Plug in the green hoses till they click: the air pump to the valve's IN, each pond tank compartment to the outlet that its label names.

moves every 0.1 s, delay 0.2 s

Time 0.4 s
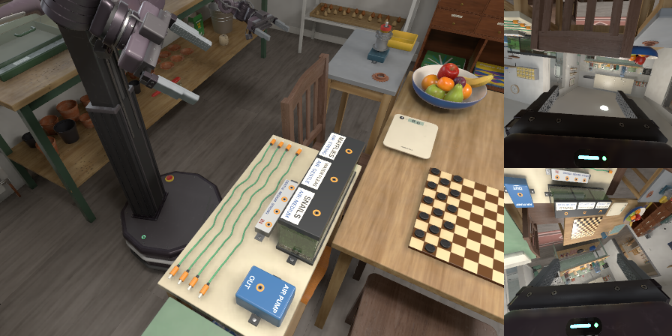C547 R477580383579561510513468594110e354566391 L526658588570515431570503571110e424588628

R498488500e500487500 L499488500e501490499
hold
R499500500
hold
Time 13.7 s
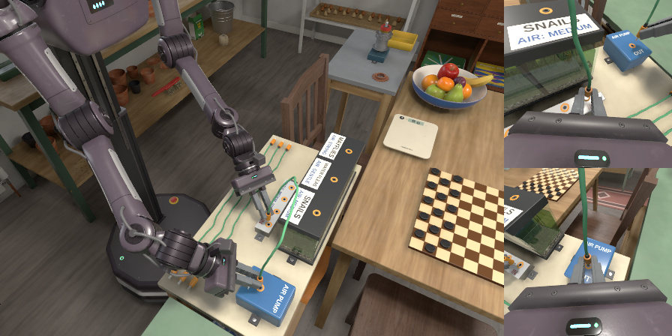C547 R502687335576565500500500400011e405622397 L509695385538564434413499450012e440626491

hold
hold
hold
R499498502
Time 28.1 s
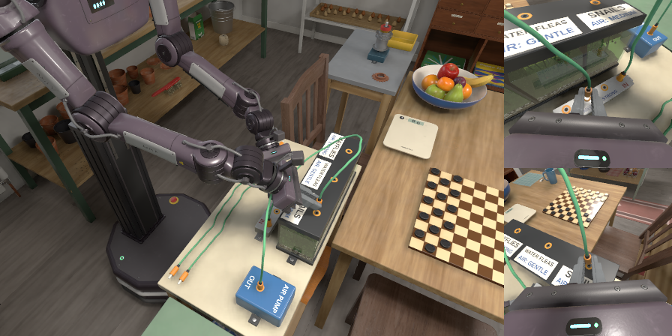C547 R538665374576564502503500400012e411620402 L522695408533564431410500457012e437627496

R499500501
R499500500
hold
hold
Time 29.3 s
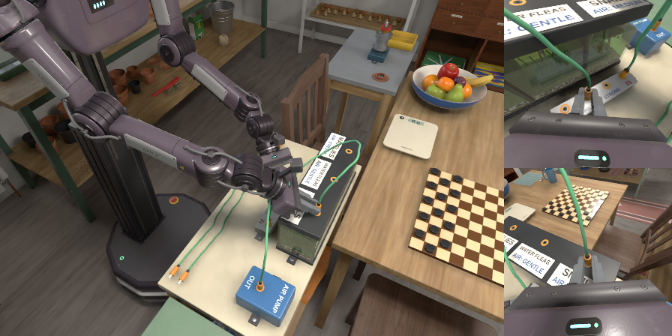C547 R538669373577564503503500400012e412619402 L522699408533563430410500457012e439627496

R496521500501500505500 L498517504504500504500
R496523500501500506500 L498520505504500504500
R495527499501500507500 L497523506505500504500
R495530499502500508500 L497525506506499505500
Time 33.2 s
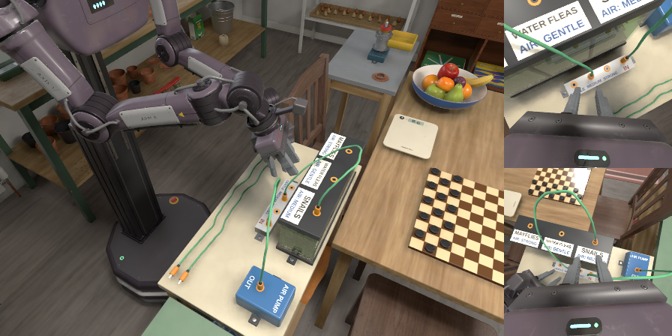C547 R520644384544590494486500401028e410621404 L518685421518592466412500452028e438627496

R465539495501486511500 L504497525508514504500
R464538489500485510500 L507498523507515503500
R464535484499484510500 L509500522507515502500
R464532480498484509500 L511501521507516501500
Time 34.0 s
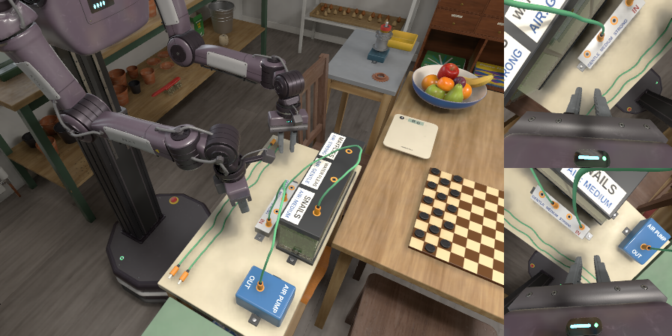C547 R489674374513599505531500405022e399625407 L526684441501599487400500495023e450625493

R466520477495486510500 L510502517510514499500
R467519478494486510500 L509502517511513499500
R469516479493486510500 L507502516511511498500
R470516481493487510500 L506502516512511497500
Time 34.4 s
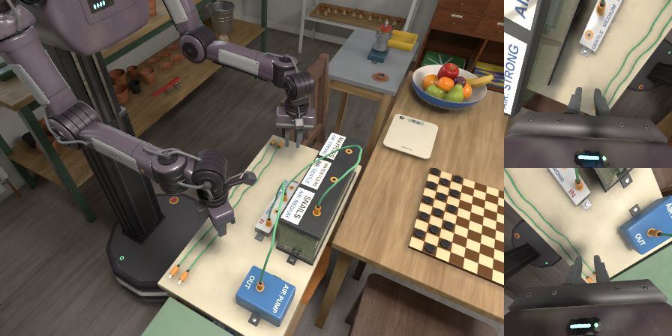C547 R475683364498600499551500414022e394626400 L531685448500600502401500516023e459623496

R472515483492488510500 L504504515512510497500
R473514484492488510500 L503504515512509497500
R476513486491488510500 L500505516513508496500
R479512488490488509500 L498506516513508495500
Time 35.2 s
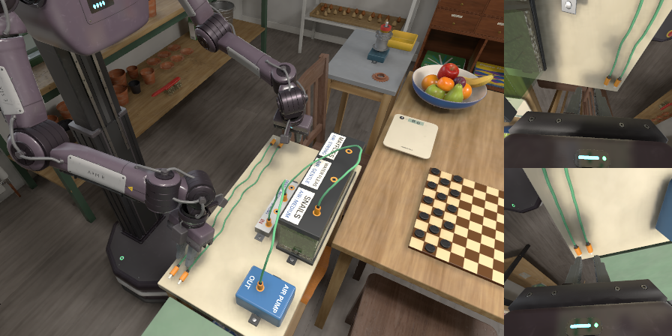C547 R454696351474591467579500439022e384622380 L532691462517591538409500541023e469619507

R496507495489492507500 L484516520512504494500
R499505497491494506500 L484515518510503495500
R501503498493495504500 L485514516508502496500
R502502499494497503500 L488511513506502497500
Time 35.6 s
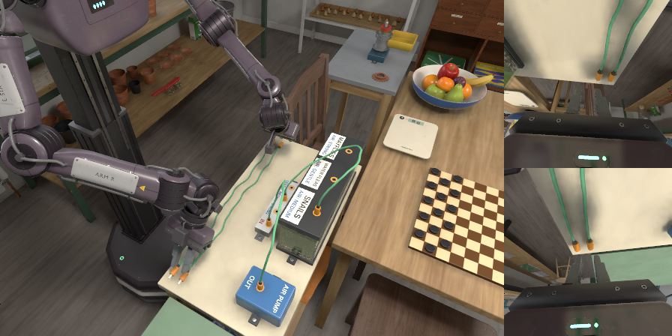C547 R452700349469580449586500449022e388619374 L526698471528580552412500547023e470618513

R501500499 L493505507
hold
hold
R499500501500499500500
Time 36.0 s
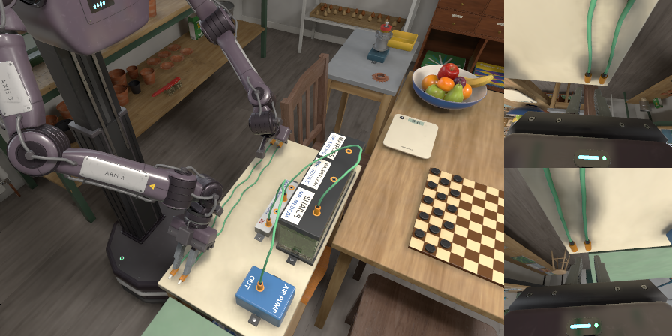C547 R453700348468576444587500451022e391618373 L523701474531577556413500549023e470618514

hold
R499500500 L499501500
R499506500 L500506499
R499512500 L500511499
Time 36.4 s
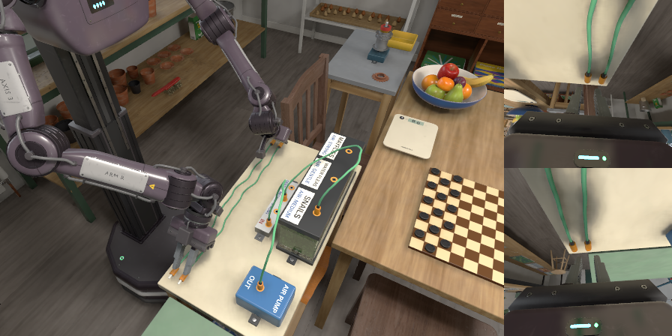C547 R453700348469576444588500452022e391617373 L523701474531577556413500549023e470618514

R500514501 L499513499
R500512501 L500512500
R500509501 L499509500
R499506500 L499506501
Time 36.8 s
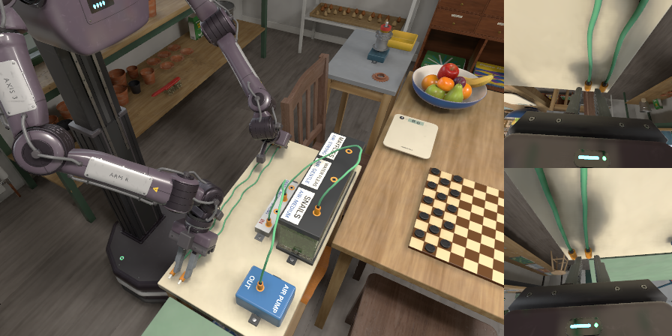C547 R453706348469576444587500452022e394617374 L523707473531577556413500549023e471617510

hold
R499500501
R499499501500499499478 L499499500500500499477
hold
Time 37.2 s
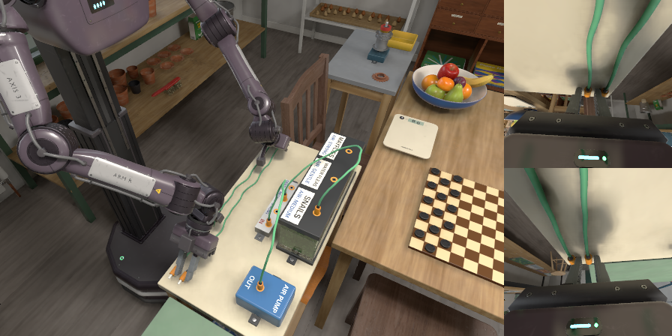C547 R453708348469576444588500452022e396617374 L523708473531577556413500549023e472617509

R499499500500500500500
hold
hold
hold
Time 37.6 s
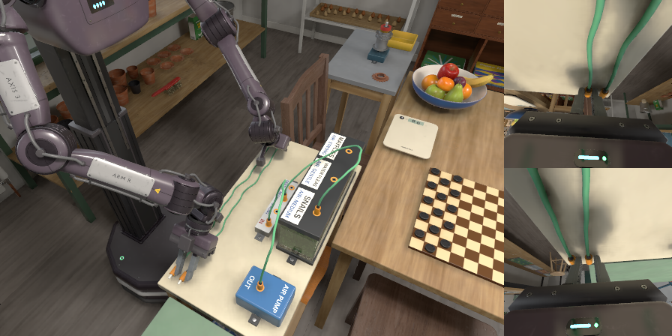C547 R453708348469577443588500452013e395617374 L523708473532576556413500549012e472617509

hold
R499498501502500499500 L499496500498499501500
R498496501504500498500 L499492498495498503500
R496493501507500496500 L500487496492498504500
R496491502509500495500 L500483494490497505500
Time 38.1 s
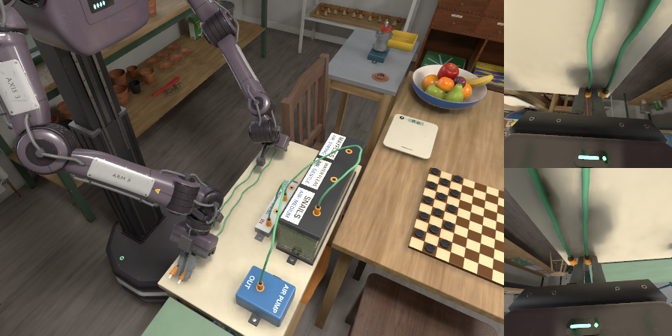C547 R453708348470578445588500452012e393617373 L523707473530578555412500548012e471617511

R496490502511501494500 L502479493488496506500
R496489503513501493500 L504476492486495507500
R496488504513501493500 L506474492485494507500
R497488506513502493500 L508474492484494506500
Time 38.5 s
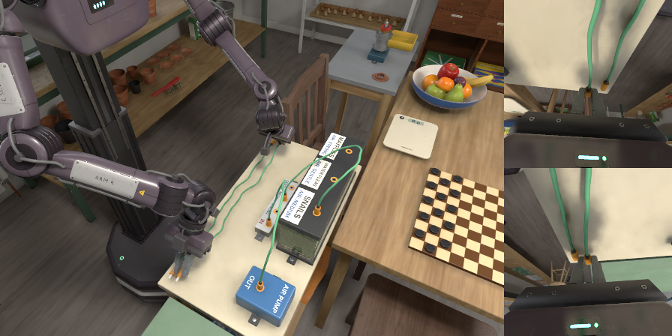C547 R452704349477588458587500451012e383619374 L524700470520588542410500543012e465620515

R497488509513503493500 L510474492484493505500
R497488511512504493500 L513473492485492505500
R498489514511505493500 L516473493485492505500
R499490517510507494500 L520473493485491505500
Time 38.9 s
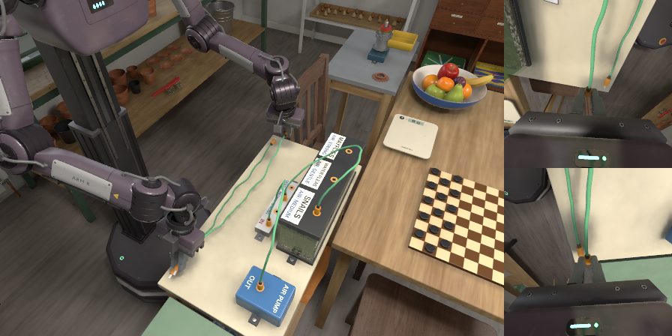C547 R451699351485596474586500449012e377622380 L528690466510597524407501536012e458623511

R500491521509508494500 L522474493485490504500
R502492525509509494500 L526473492486488502500
R503492529507511495500 L528473492487487501500
R505493534506513495500 L530472491488486501500
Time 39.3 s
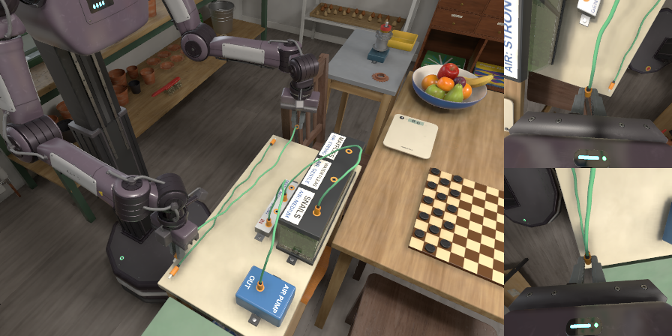C547 R451695360495600493580500439012e376627397 L538677462499600498402500520012e459622494

R506494538505514495500 L530472489490485501500
R508494542504514495500 L530472487492484500500
R511494544504514496500 L527473484493483499500
R513495545504515495500 L524473481494482498500
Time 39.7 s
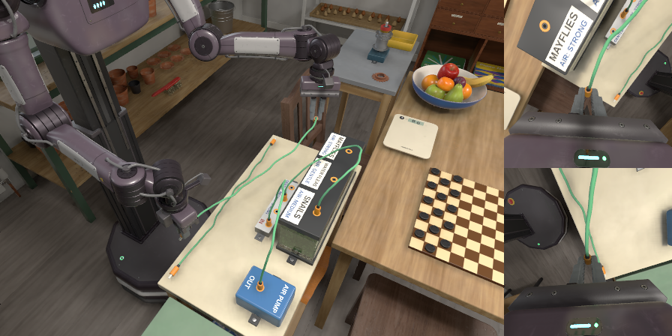C547 R453692373501600501568500427012e375628407 L549666458499599483400499501012e465618487

R515495546503515494500 L520473476495482498500
R517495547504515494500 L516473472495483498500
R521496546504514492500 L510473467495483498500
R526497546505513490500 L504474462494483497500
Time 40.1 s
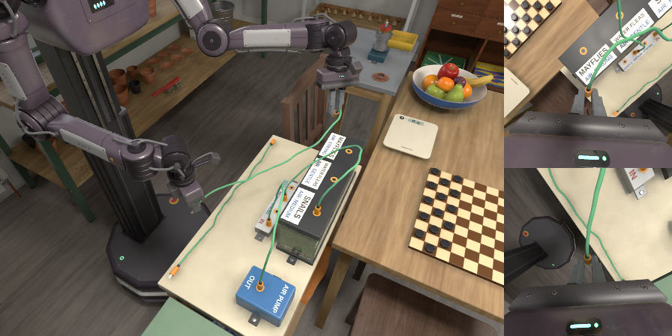C547 R460690393509599505550500413012e370628412 L561655449506596474403500474012e472613484

R531498542505512488500 L498478457493484496500
R536500538505511486500 L492484454493485496500
R541502530504508484500 L489492453492487494500
R547505522504506482500 L486501455491490493500
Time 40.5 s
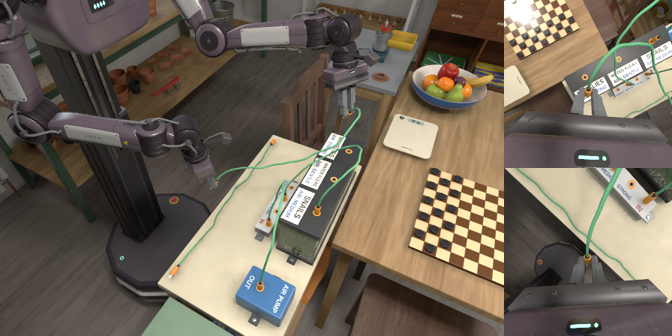C547 R474689415527596508528500404012e370628406 L563643430519593468415500448012e470612478

R552506514505504482500 L485510461490492492500
R555507507504501482500 L487518467489494491500
R555507501503499483500 L489525474488495490500
R554505497503498484500 L491530480489496490500
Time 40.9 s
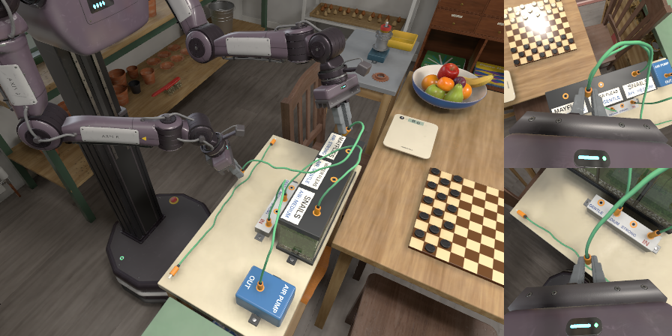C547 R492691423548587511520501402012e377628404 L558644413532587461423500437012e464615479

R550503494503497486500 L494530486490496490500
R544502493503497488500 L496527491491496491500
R534501494503497491500 L497522494493497493500
R524500495502498493500 L498515497495498495500
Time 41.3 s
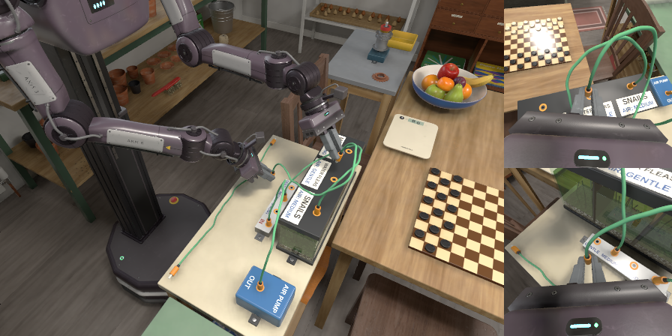C547 R518694421568571516523500403012e397625404 L554658403548572450428500431012e454622485

R514499496501499495500 L498509499497499496500
R507499499 L498505500498499498500
R502499500 L499502500
hold
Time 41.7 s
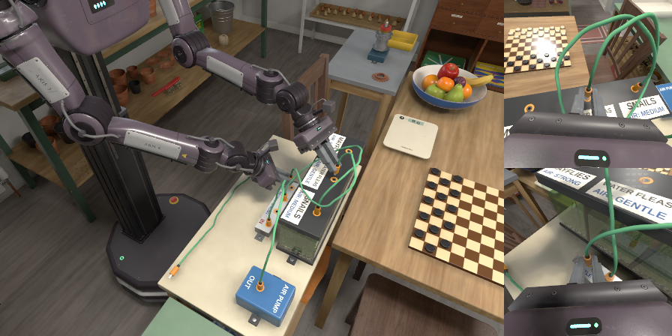C547 R527695419574565519525500403012e404623403 L554665402554565447430500429012e452623486

hold
hold
hold
hold
R499498499
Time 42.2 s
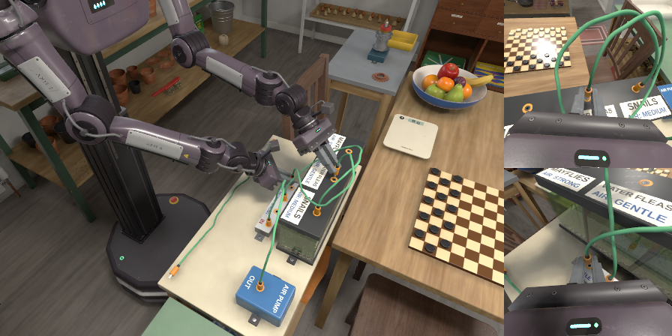C547 R528695419574564520525500403012e405623404 L554666401555565447430500428012e452622486

hold
hold
R499500500 L498500500500500499500
R499505500 L498504500
R500510501500500499500 L499508501
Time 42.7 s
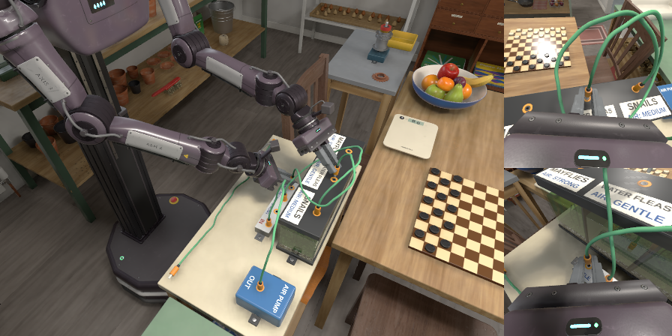C547 R528695419574564520525500403012e405623403 L554665401555564447430500428012e452622486

R500510501 L499508501
R499508500 L499508501
R498507499499500501500 L499508501
R496509499499500502500 L498510501501500501500
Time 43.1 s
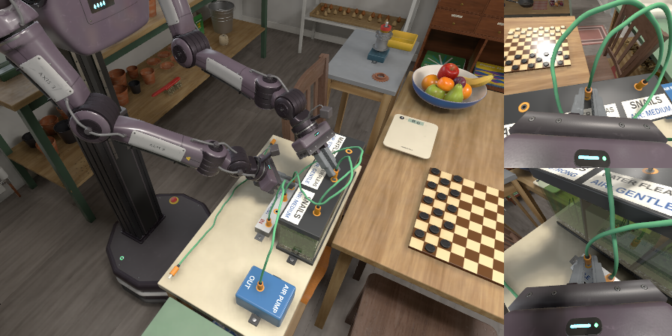C547 R529699419575564520525500403012e408622404 L554669401555564446430500428012e452622486

R495514497499500504500 L498516502502500503500
R495518496499500505500 L498521503503500505500
R494521495499500506500 L498523504504500505500
R493524495 L497527504505500506500
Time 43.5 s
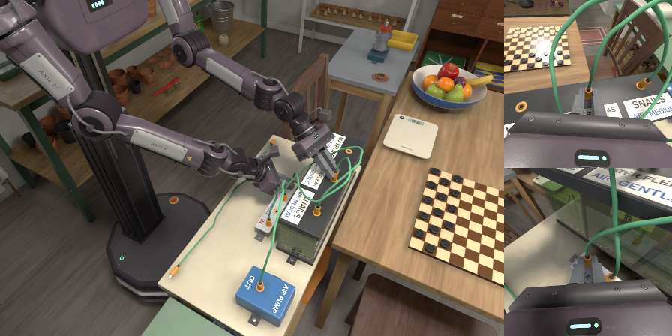C547 R529701419574564520526500403012e411620404 L554671401555564446430500428012e454622486

R492526495499501507500 L497529505
R492526494498501508500 L497528505505500506500
R491526494 L497529505
R492525494 L497528505
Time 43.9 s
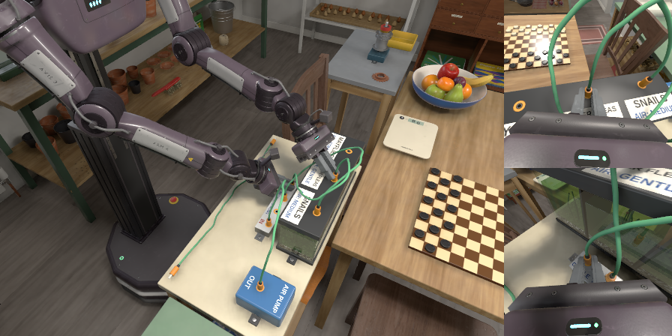C547 R529702419574564520526500404012e414619404 L554672401555564446430500428012e455621485

R494517496499501506500e498502496 L497520504504500505500
R496508497499501503500e493505495 L498510502502500502500e493503499
R498501498499501501500 L498503502501500501500
R499496499499501500500 L498497501500500500500
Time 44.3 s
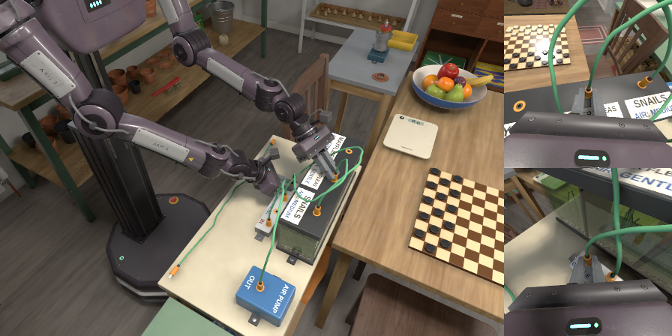C547 R528702419574564520526500403012e411620402 L554672401555564446430500429012e453622485

R499495500 L498495501
R499495500500500499500
hold
hold
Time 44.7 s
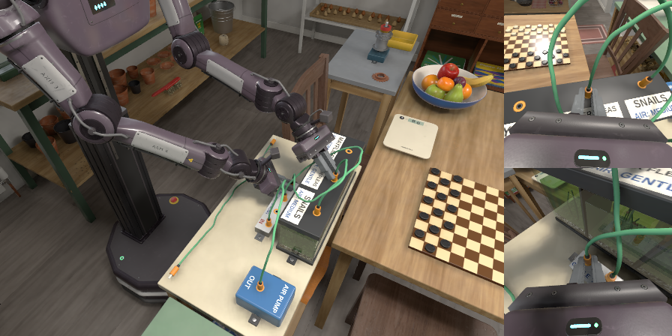C547 R528702419573565520526500403012e409621402 L554672401554564446430500429012e452623485

R497498501500500500500 L497498501
hold
hold
hold
R497498501500500499516 L497498501500500500516
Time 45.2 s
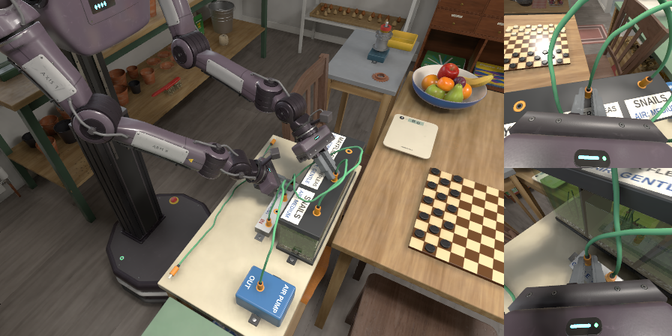C547 R528702419573565520526500403012e409621402 L554672401555564446430500429012e452622486

hold
hold
hold
hold
hold
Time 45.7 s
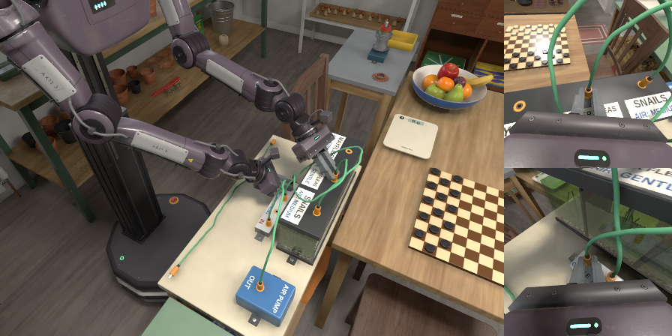C547 R529702419574564520526500403018e409621403 L554672401555564446430500428017e451622486

R499500499500500501500 L499500500
R499493497499500502500 L498493501502499502500
R496484496498500504500 L495484503504498504500
R489478495498500508500 L490476506506497506500
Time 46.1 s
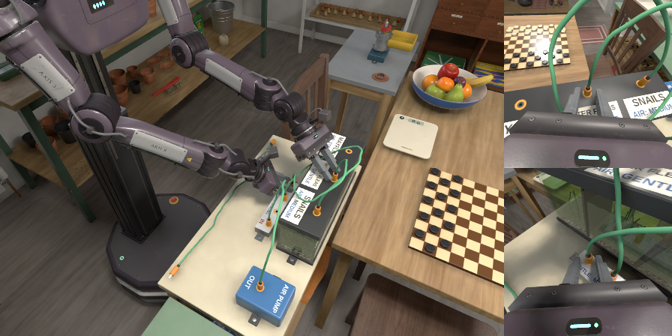C547 R528701419573565520526500403028e408621402 L553671402555565447430500428028e451622485

R482475494497500511500 L484472509508496509500
R473475492496500513500 L477471514510496512500
R465477490495500516500 L470474518512498513500
R456485486495500517500 L465483525512502513500
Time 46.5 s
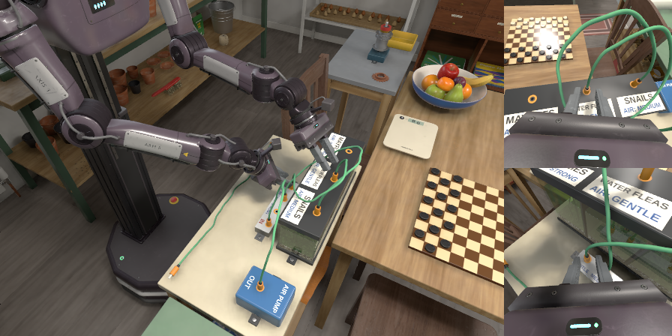C547 R523691417564575517526500403028e400624399 L549660405549575456434500425028e450623486

R449494483495499517500 L463493531511506513500
R446503480496498515500 L467503534510510511500
R448508478496496513500 L472510535510513509500
R452511476496494512500 L477514533509515508500
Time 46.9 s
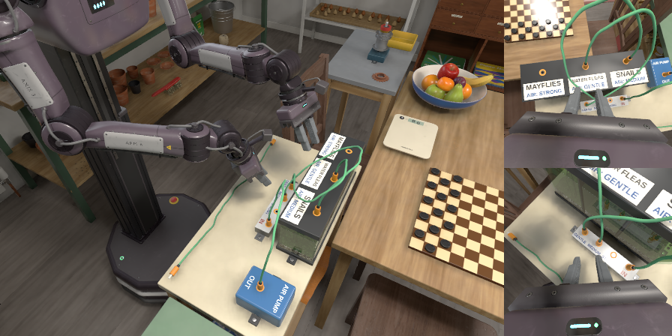C547 R503686411544589512527499404028e389626397 L534654416532589469430500428028e446625490

R457512475496492511500 L482516531509516507500
R461512474497491511500 L487517529509516506500
R465511473497490510500 L491517528509516505500
R468510473496489509500 L493517527509516505500
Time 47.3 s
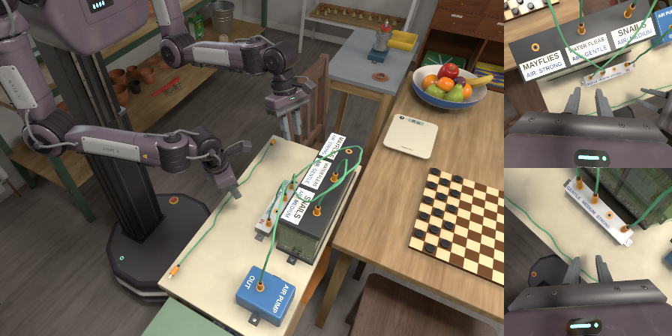C547 R482691400527596510536499407028e382627397 L525660431515596476416500446028e441626491

R471508473495489509500 L494516525509516505500
R473507473495489509500 L495515523510515504500
R476506472494489509500 L497515522510515503500
R478505472493488509500 L498516522511515502500
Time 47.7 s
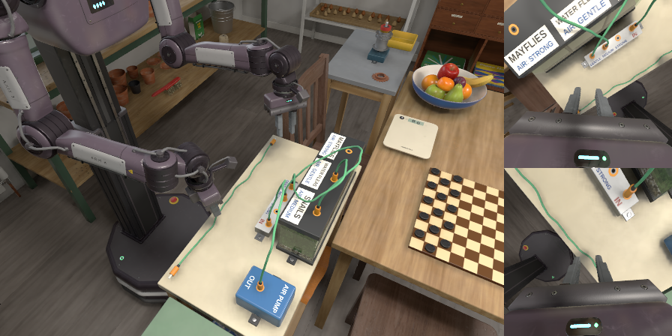C547 R470694389513599507549500413028e381627396 L523667440505599486406500466028e442626492

R479504473493488509500 L499516521511515502500
R481503473493488509500 L499516520512515502500
R483503473492488508500 L498516519512514501500
R485502473491488508500 L498516519512514500500
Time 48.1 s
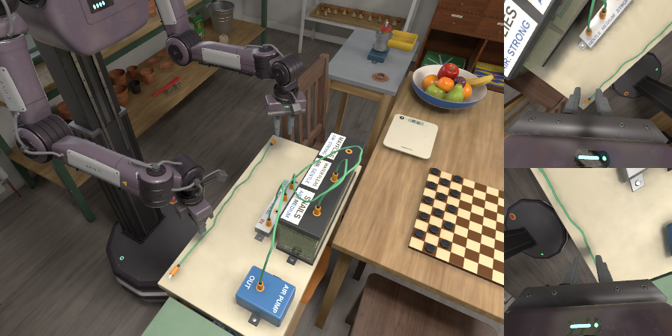C547 R459697375498600498566500425028e382626390 L522675451499600504400500491028e448626499

R486501474491489508500 L498516518513514499500
R487501476490489508500 L499516518513513498500
R489501477490489508500 L498517517513513498500
R490500479489491507500 L497518517513512498500
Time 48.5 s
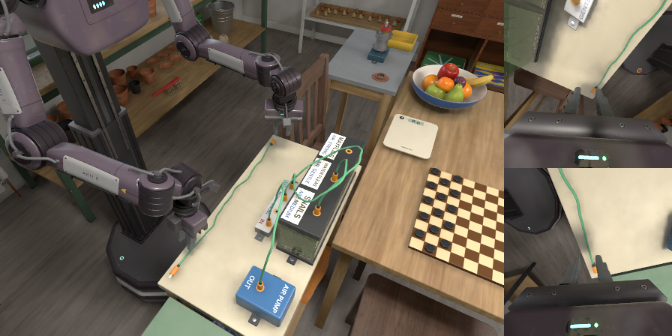C547 R453698363487598483578500438028e382623381 L522683459503597524401500513028e454625507

R491500481488492507500 L496518518513512497500
R492501483487493507500 L495518519513512496500
R493501486487494507500 L493518519513511495500
R494501491487497507500 L492518520513510495500
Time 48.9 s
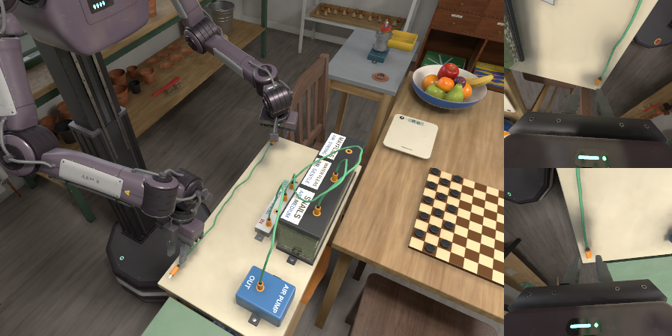C547 R449699355480592467586500449028e382620375 L521690465512591540404500529028e459623512

R495501497488500506500 L492516520511509495500
R496502502490501505500 L492513518508506496500
R497501504493502504500 L493509515506504497500
R498500503496502502500 L495504509
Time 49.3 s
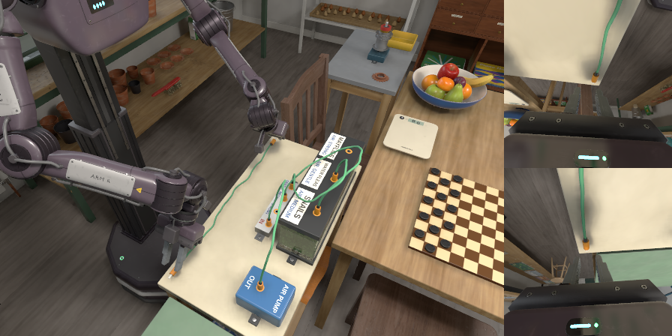C547 R446700351472580447588500453028e388618372 L518699475528579554411500545028e465620519

L497501503
L498500500500500500500
L499499500
hold
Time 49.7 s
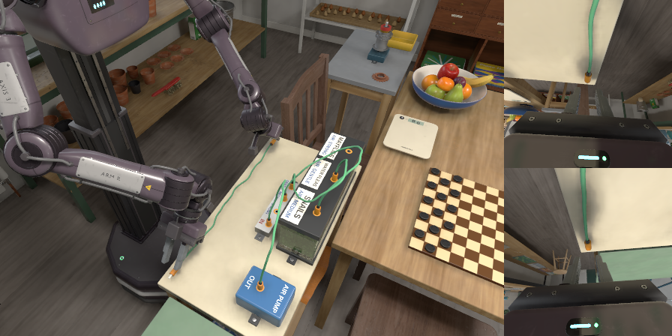C547 R446700352468576444587500451028e389618373 L517701478530577556412500548028e466619520

hold
hold
L500500500
hold
hold
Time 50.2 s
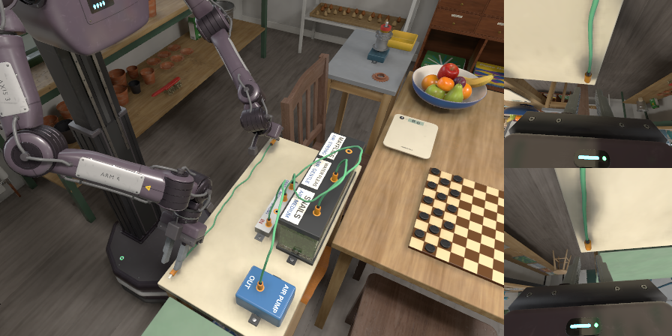C547 R446700352468577444587500451028e389618373 L517701478531577557412500548028e466619520

hold
R500506500 L499505499500501500500
R501512500 L500511499
R501514501 L500513499500501500500
R500513501 L500512499
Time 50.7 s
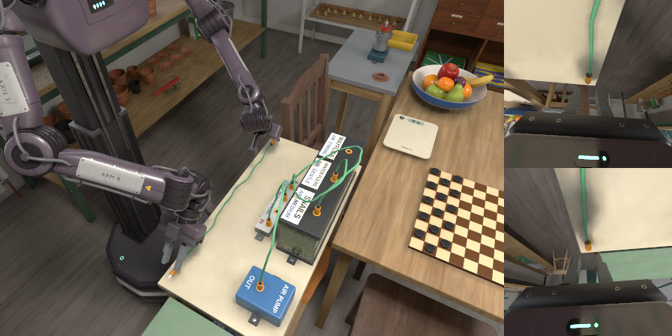C547 R446702352468577444587500451028e391617373 L517703478531577556412500548028e467619519

R499510501 L499509500
R499506501 L499506501
R499503501 L499503501
hold
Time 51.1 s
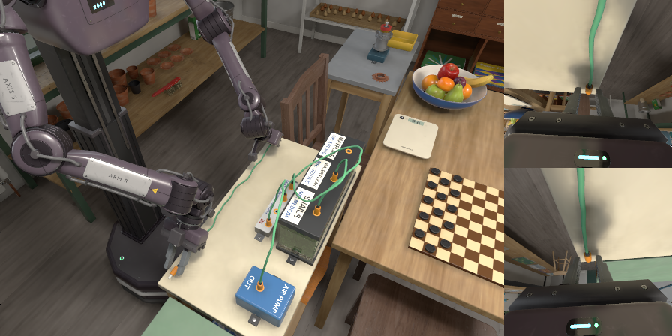C547 R446708351468576444587500451028e394617372 L517708477531577556413500549028e468619516

hold
R499499500500500499472 L499499500499500500472
hold
hold
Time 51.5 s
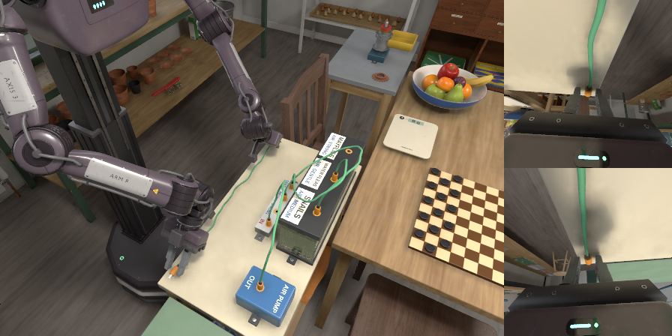C547 R446708352468577444587500451028e394617372 L517708477531577556413500549028e468619516

R499499501
hold
hold
hold
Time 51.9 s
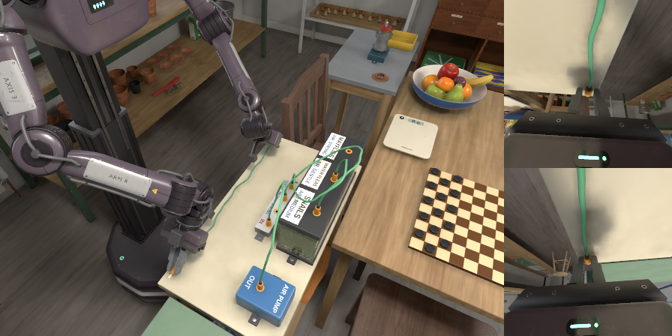C547 R446708352469577444587500451012e394617372 L517708477531577556413500549013e467619516

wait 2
R500497501502501499500 L500497500498499501500
R500495502505503498500 L501493499495497502500
R499493502507504496500 L502489497492496504500
R499491502509506494500 L503486496490495505500
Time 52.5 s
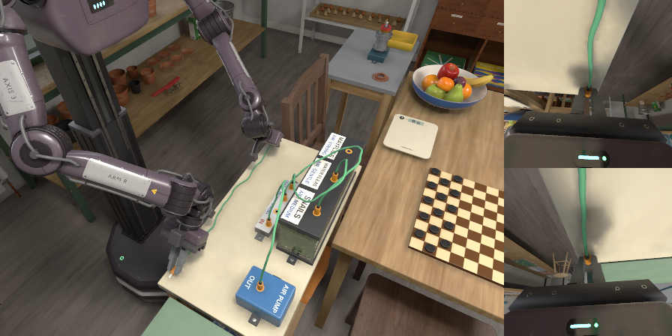C547 R447707352469579448586500449011e392617372 L517707477529579553412500547012e466619518

R500490503511507493500 L504483495487493506500
R501490505512508492500 L505481494486492506500
R502490506512509491500 L507480494485492505500
R503490507511510491500 L509479494485491505500
